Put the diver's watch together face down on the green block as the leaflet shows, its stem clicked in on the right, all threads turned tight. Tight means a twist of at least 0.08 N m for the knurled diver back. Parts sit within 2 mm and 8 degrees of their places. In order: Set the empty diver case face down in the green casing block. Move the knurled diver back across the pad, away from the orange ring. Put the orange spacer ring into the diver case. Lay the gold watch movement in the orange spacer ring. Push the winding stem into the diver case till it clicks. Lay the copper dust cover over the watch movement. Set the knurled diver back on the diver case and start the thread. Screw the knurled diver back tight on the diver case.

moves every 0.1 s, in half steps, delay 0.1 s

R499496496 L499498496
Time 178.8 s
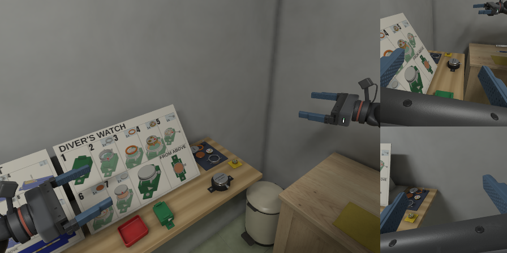C531 R588586412426507567565481573110e726617303 L436588340572507569566521428110e419666209

R499492498 L499494496
R499484498e500486506 L499486498e499488504
R499472498e499474504 L499472498e501474504
R501458496e499462504 L499460496e501462502
R501450496e500456508 L499452496e495458504
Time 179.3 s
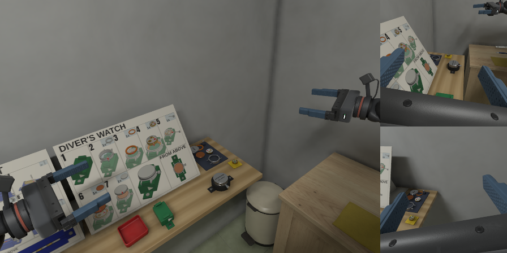C531 R588583413426507567565482573110e726614303 L436585340572507569566521428110e419663209

R499446496e501452510 L499446496e492454507
R499450498e499456511 L499452498e495456506
R499454498e498458507 L499456498e499458504
R499456496e499458504 L499458498e501458504
R499456496e499458504 L499458496e501458502
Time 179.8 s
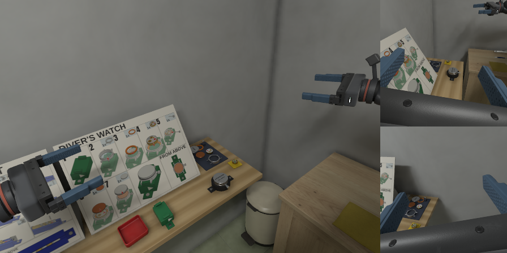C531 R588569413426507567565482573110e726602304 L436571340572507569566521428110e418651210

R499454496e500458506 L499456496e501458502
R499456498e500458506 L499456496e499458504
R501454498e500456506 L499454496e497458505
R501456496e500458506 L499456496e499460504
R499456496e498460507 L499458498e499460504
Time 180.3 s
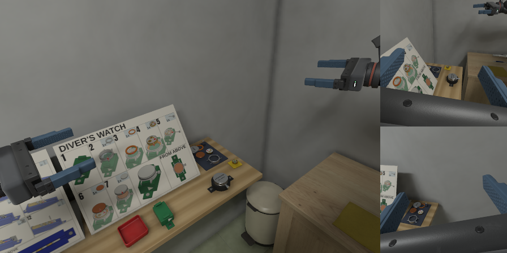C531 R588559413426507567565482573110e726590303 L436561340572507569566521428110e418640210

R499458496e498462507 L499460498e501460502
R499458496e497460505 L499460496e501460502
R499460496e497460505 L499462496e502460501
R499468496e496464501 L499470496e508464498
R501482498e497478503 L499482496e506478500
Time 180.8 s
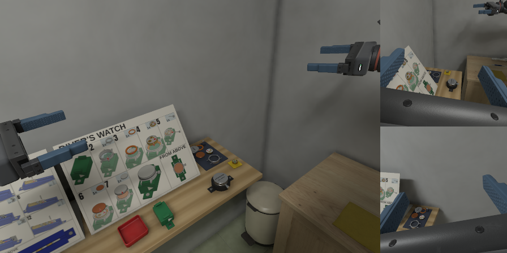C531 R588548412426507567565482573110e726579303 L436550340572507569566521428110e418629210

Le501492504
hold
L499496498
R497494497
hold
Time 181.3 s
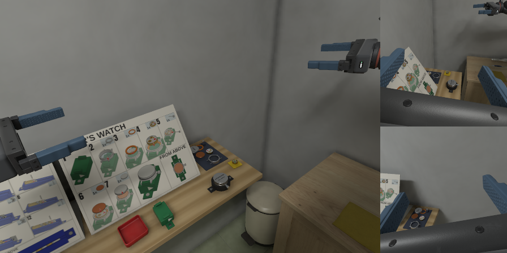C531 R588546413426507567565482573110e726577302 L436548340572507569566521428110e419626209

hold
R501496498
R501494502503500503500
R500492506504502505500e495508510
R500492508502502508500e493508511
R500492513504502507500e491512511
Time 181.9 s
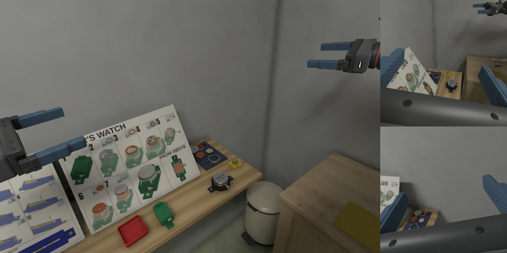C531 R588546414427505568566482573110e725578303 L436548340572507569566521428110e419626209

R500490515505502511500e487518512
R498488515506502513500e487520512
R497488518508502514500e484522515
R495490518508502514500e482524516
R493492517509500516500e480530517
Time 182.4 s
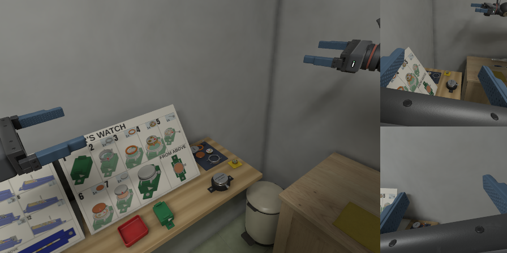C531 R588544419428494569569485571110e722582305 L436548340572507569566521428110e419626209

R490492516511496515500e476532518
R486492515511494515500e475532520
R479494513511492515500e472532525
R473500508510490514500e470534526
R468504504510486512500e466534527
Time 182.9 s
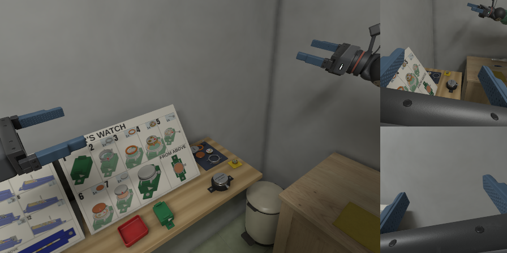C531 R585543423428478566569489572110e716590309 L436548340572507569566521428110e419626209

R460508500511484509500e465534529
R453516496511480507500e462534532
R443524492507476504500e460534535
R436530490506474500500e457532538
R429538486506472498500e456532541
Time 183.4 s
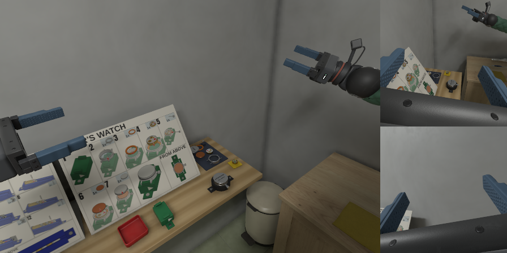C531 R573547424421465550557488581110e707600315 L436548340572507569566521428110e419626209

R426546483502472493500e456528542
R421554480500470487500e455526543
R418560479499470484500e453522546
R418568479496470480500e451520546
R418576479494472475500e450518549
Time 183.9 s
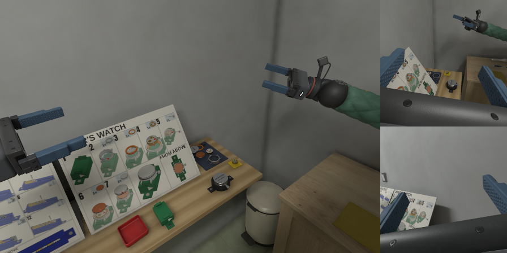C531 R552561421408471526532483593110e694608325 L436548340572507569566521428110e419626209

R421580480493474471500e450516549
R421588480492476467500e449514551
R428588484491480465500e451510551
R434590489491482463500e450506549
R441588493492486461500e450504549
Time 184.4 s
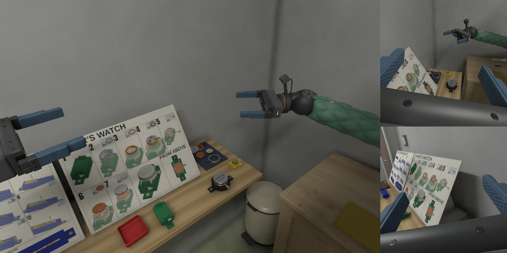C531 R532582416400495506507484599110e681613336 L436548340572507569566521428110e419626209

R448586493492490461500e449504547
R453586497492492461500e451504544
R461580503492496461500e453500544
R466576506492500461500e452500542
R476570509495502462500e455500539
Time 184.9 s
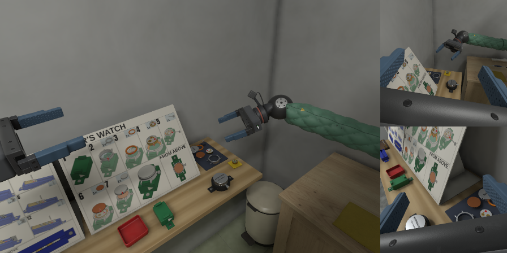C531 R516609416406533494491494599110e669614347 L436548340572507569566521428110e419626209

R481560512498504465500e459498536
R483554513498506467500e460496533
R488546514498508471500e463496530
R494540514498508473500e466496527
R496532514501506477500
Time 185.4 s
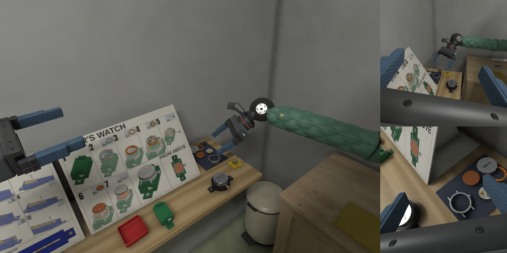C531 R510626419421561496495500600110e660613355 L436548340572507569566521428110e419626209

R498526513501506481500
R499520511502506485500
R500514508501506489500
R499508504502504491500
R501504502
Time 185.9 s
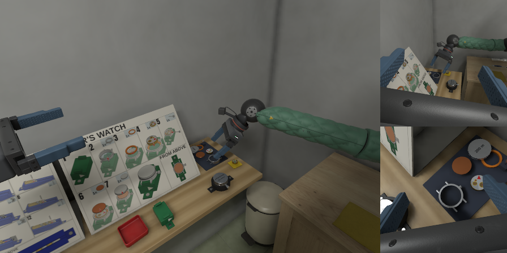C531 R509633423432573500501500600110e655612360 L436548340572507569566521428110e419626209

hold
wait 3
R502496499
R504494499
hold
R503496497
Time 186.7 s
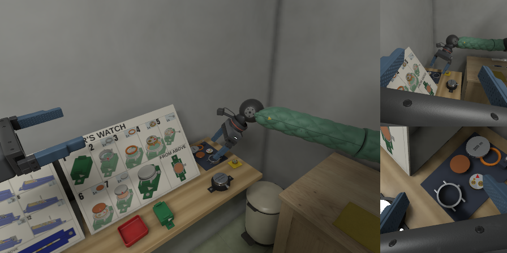C531 R509634423433574501501500600110e654612360 L436548340572507569566521428110e419626209

hold
hold
R502496499500500500460
R502496499500500500460
R501498498500500500460
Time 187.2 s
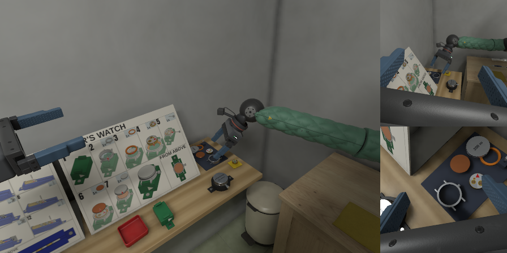C531 R509634423433574501501500600096e655612360 L436548339572507569566521428110e419626209

R501498498500500500474
hold
hold
R502500499
R500510500
R496524501
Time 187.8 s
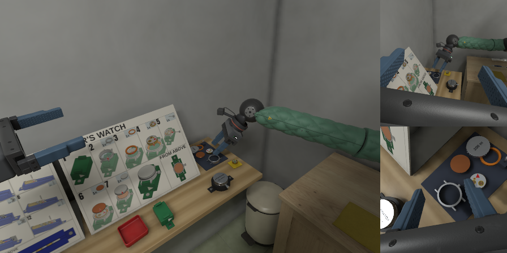C531 R509634423433574501501500600059e654612360 L436548339572507569566521428110e419626209

R492538502
R492546502
R496540501
R500526500
R501512498
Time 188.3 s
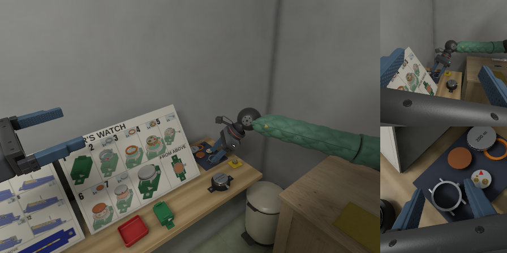C531 R507644424433574501501500600059e652614358 L436548340572507569566521428110e419626209

hold
R502498499
hold
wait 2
R502498499500500500484
hold
